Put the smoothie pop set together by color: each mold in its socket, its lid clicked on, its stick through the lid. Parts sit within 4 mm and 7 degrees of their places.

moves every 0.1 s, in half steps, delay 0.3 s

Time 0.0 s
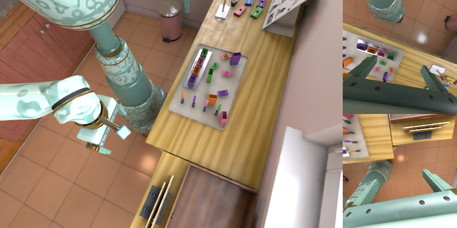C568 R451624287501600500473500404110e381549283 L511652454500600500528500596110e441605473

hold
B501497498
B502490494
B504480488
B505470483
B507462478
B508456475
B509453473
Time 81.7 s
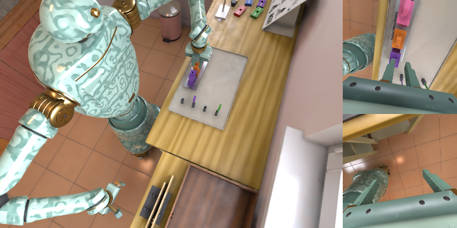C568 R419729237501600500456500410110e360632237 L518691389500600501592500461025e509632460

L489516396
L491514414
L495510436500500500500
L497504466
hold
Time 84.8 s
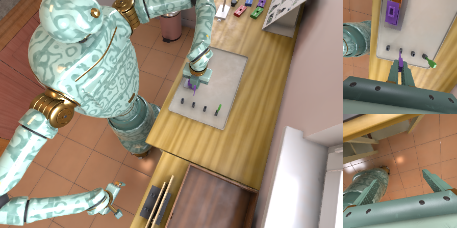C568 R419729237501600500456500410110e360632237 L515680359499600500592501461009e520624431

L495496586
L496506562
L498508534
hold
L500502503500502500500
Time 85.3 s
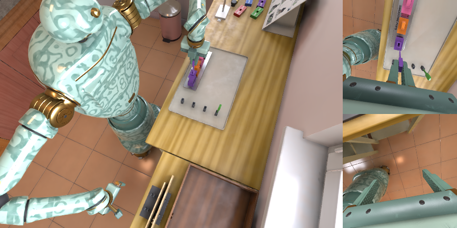C568 R419729237501600500456500410110e361632237 L513673385500600499592499461009e510622457

L500500500
L500500500500500500500
L500500500
L500508500501498499500
L499518499501496499500
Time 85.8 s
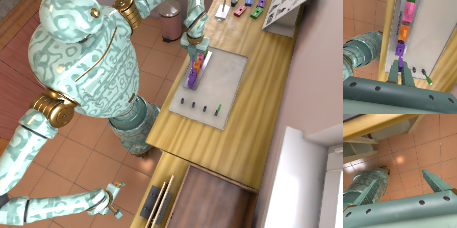C568 R419729237501600500456500410110e360632237 L513675389500600499592500460009e508624461

L499524499
L500526500
L499538501
L499556501
L499572501
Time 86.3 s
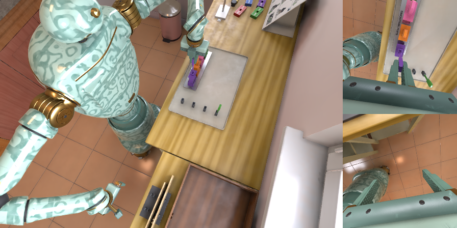C568 R419729237501600500456500410110e360632237 L513679388500600500592500462009e509625460

L500578500500500500500
L500566500
L499546501
L499524501
hold
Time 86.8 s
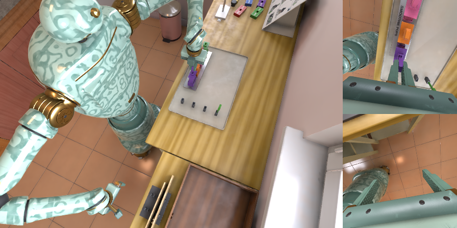C568 R419729237501600500456500410110e360632237 L514692389501600501592500462009e509632460

hold
hold
L499506501500500500513
L499496501
L500474500
L503450494
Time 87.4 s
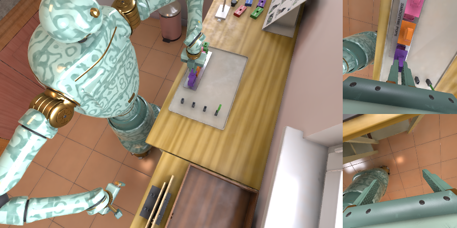C568 R419729237501600500456500410110e360632237 L513697389501600500592499462009e509634460

L518446470
L537456441501502501503
L551480421
L556502413
L556518413
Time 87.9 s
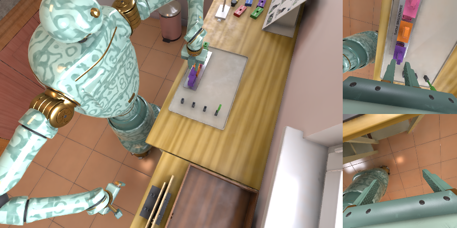C568 R419729237501600500456500410110e361632237 L515689386501600500592499462022e510631458

L555524414500502500500
L555526414
L556526413499502501500
L556526413
L554526418
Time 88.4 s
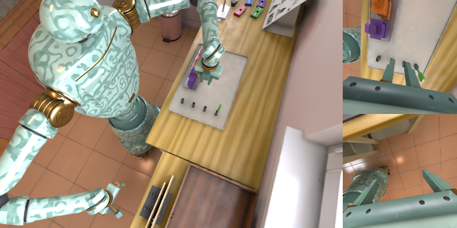C568 R419729237501600500456500410110e361632237 L528689366499600501592501461025e520631435

L544522431
L532516450499502499500
L516508474
hold
hold
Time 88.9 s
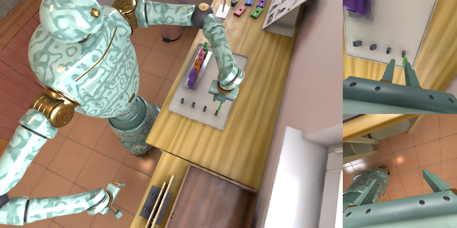C568 R419729237501600500456500410110e360632237 L542695344497600502591503460025e521636410

hold
hold
L500530503500498500500
L500556503500496500500
L500550503
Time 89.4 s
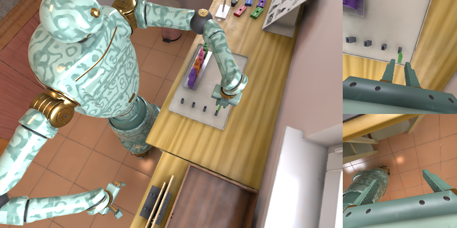C568 R419729237501600500456500410110e360632237 L545697339498600501591503459025e520637406

L500524503
L499508501
hold
hold
L500498500500500500482
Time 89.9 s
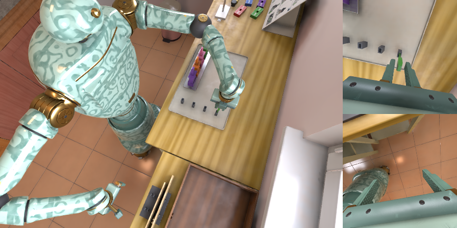C568 R419729237501600500456500410110e361632237 L545706339498600501592503460025e520642406

hold
hold
hold
L500494500
L500474500
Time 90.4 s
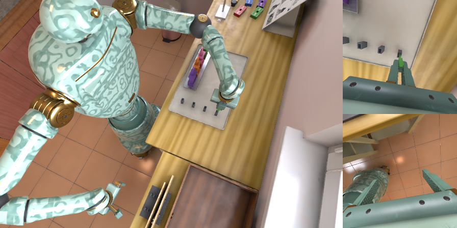C568 R419729237501600500456500410110e360632237 L545706339498600501592503460009e520643405

L499448501
L499420504
L499404513
L495414543
L490436574
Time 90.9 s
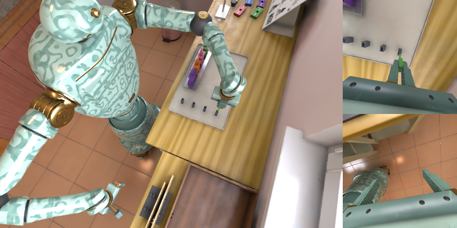C568 R419729237501600500456500410110e360632237 L545699340498600501592503460009e520640406

L489460598500500500500e499468602
L487478606
L485488611500498500500
L485488611
L485488611
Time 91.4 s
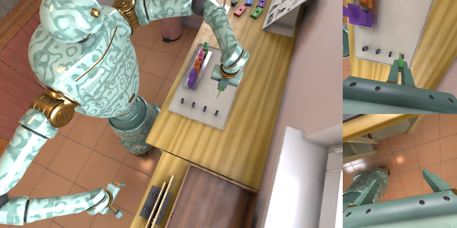C568 R419729237501600500456500410110e361632237 L543681356499600500592501460009e521628421

L485488611
L485488611
L485488611
L487486612
L487486612500500500500
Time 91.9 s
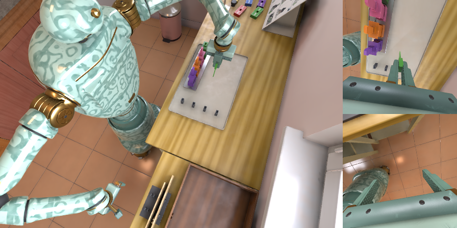C568 R419729237501600500456500410110e361631237 L540678385500600500592500461009e515627449

L485488611
L485488611
L487488609
L487492606
L489504586501500499500
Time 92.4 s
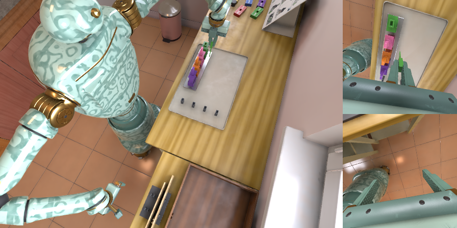C568 R419729237501600500456500410110e361631237 L536675413500600499592500461009e500629472

L493512560
L496510530
L499504510
hold
hold
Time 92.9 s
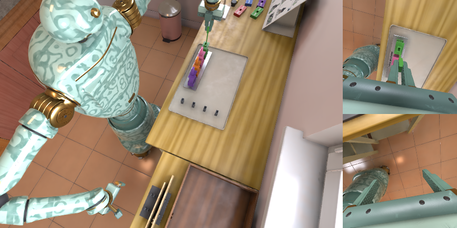C568 R419729237501600500456500410110e361632237 L534675435501600500592499461009e484632485

L497508503
L499514504500502503500
L499520504
L499524501500500500500
L499540501
L497556500
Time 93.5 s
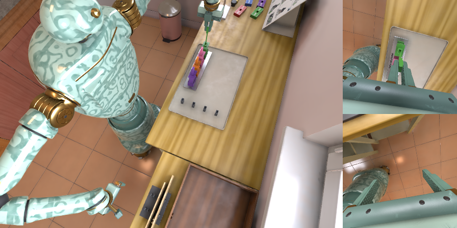C568 R419729237501600500456500410110e361632237 L533677436500600500592500460009e483632486

L500570500
L500576500
L499564501
L499546501
L499524501
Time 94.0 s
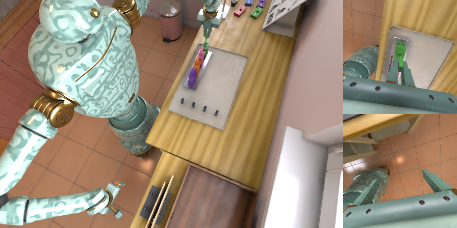C568 R419729237501600500456500410110e361632237 L533688436500600500592500461009e482633486

hold
hold
hold
L499506501499500501513
L499498501
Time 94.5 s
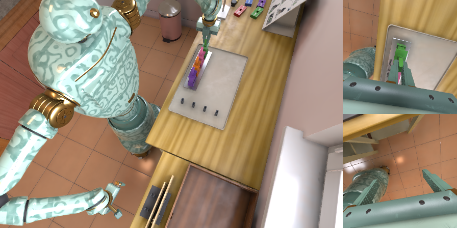C568 R419729237501600500456500410110e361632237 L533697436501600500592500461009e482634486

L500480500
L500456500500500500523
L500434500
L501420504500500500532
L506414517
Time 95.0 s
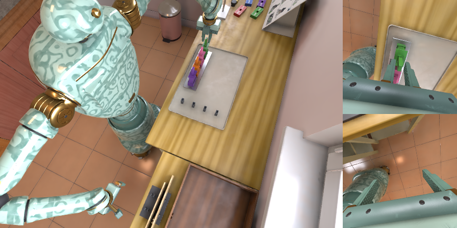C568 R420729237501600500456500410110e361632237 L533696436500600500592500461022e482634486

L509422531500500500505
L509440534
L506460528
L505480515
hold
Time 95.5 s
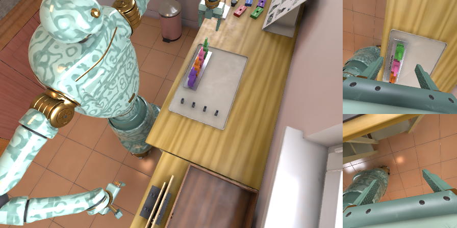C568 R419729237501600500456500410110e361632237 L535674440501600499592499460080e481632487

hold
L499500501
hold
hold
hold
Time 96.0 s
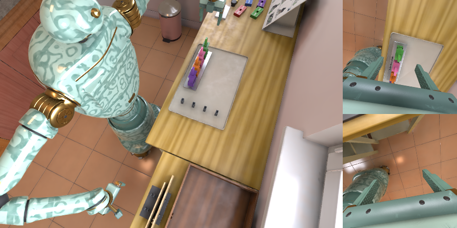C568 R419729237501600500456500410110e361632237 L535671443500600500592500460080e480632487

hold
L500498500
hold
hold
hold
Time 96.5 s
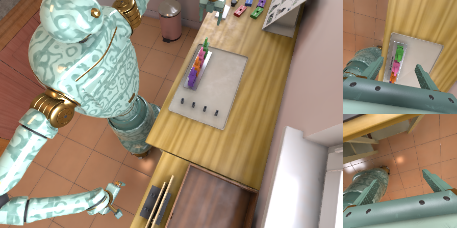C568 R419729237501600500456500410110e361632237 L535671443500600500592500460080e480632487

done
